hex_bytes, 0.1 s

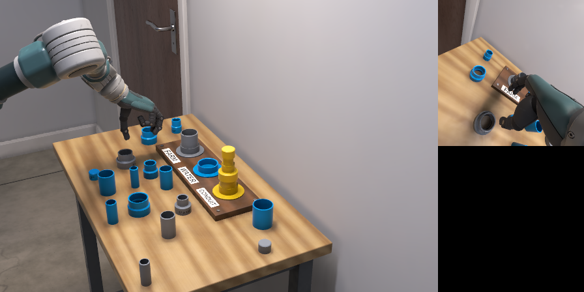R -222 699 1405, 0 100 0, 88 0 47, 63, tips 15 8 124, 24 86 126, 6 86 125, -10 41 66, -22 39 59. Base. Camera 796, -1 47 88, 100 1 0

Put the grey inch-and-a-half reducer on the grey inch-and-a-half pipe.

82576481D800800800582800800800800800800800800800800800800800800800800800800
